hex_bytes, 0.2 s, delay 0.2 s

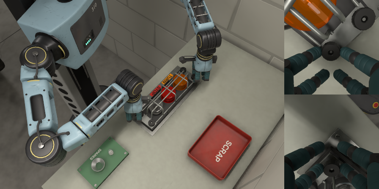R -73 877 419, 0 100 0, -1 0 100, 16, tips 19 -17 130, 19 16 130, -19 19 131, -19 -19 131. L 192 877 586, 0 100 0, -1 0 100, 22, tips 18 18 130, 19 -20 131, -19 -11 129, -19 11 129. Base. Camera 927, -5 87 50, 100 5 0

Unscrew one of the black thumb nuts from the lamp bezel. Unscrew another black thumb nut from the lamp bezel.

7F17BF7F88027FD453FFF8008008008008008008008008008008008008128467F980280644DF4280080080080080080080080C804800800800800800800
